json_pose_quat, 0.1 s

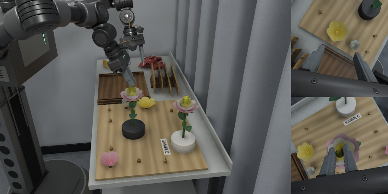R 605 -113 265, 45 3 -89, 6 -100 0, 17. L 556 158 236, 27 -36 -89, -80 -60 0, 62. Camera 861 -1045 766, -18 84 -51, 98 21 -1
{"right": {"position": [0.605, -0.113, 0.265], "rotation": [0.008, -0.972, -0.027, -0.234], "gripper": 0.017}, "left": {"position": [0.556, 0.158, 0.236], "rotation": [0.106, 0.871, -0.433, 0.207], "gripper": 0.062}}

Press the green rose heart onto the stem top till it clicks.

{"right": {"position": [0.605, -0.113, 0.257], "gripper": 0.000}}
